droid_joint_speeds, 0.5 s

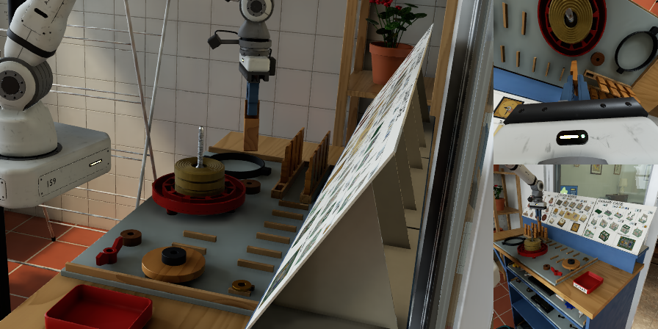R joints -22 21 101 0 57 -13, 536 191 240, 1 0 -100, -57 82 0, 7. Torso joints 549. Base. Camera 1111 -1098 604, -39 86 -33, 90 43 6

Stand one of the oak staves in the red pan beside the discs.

[0.13, -0.16, 0.21, 0.00, -0.07, -1.84, 1.00, 0.000, 0.000, 0.000, 0.000]
